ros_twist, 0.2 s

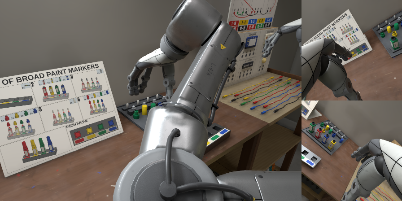R 466 -251 333, 0 0 -100, 100 0 0, 104, tips 9 -10 133, 25 112 135, 7 113 135, -11 113 131. L 635 227 274, 0 0 -100, -100 0 0, 104, tips 9 10 133, 25 -112 135, 7 -113 135, -11 -113 131. Base. Camera 271 636 530, 61 -66 -44, -72 -69 3

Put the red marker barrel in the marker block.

right_twist: {linear: {x: -0.002, y: -0.003, z: 0.000}, angular: {x: 0.00, y: 0.00, z: 0.00}}
right_gripper: {position: 0.104}
right_thumb: {thumb_x: 0.000, thumb_y: 0.000, thumb_z: 0.000}
right_index: {index_x: 0.000, index_y: 0.000, index_z: 0.000}
right_middle: {middle_x: 0.000, middle_y: 0.000, middle_z: 0.000}
right_ring: {ring_x: 0.000, ring_y: 0.000, ring_z: 0.000}
left_twist: {linear: {x: -0.002, y: -0.003, z: 0.002}, angular: {x: 0.00, y: 0.00, z: 0.00}}
left_gripper: {position: 0.104}
left_thumb: {thumb_x: 0.000, thumb_y: 0.000, thumb_z: 0.000}
left_index: {index_x: 0.000, index_y: 0.000, index_z: 0.000}
left_middle: {middle_x: 0.000, middle_y: 0.000, middle_z: 0.000}
left_ring: {ring_x: 0.000, ring_y: 0.000, ring_z: 0.000}
cmd_vel: {linear: {x: 0.122, y: 0.223}, angular: {z: -0.12}}
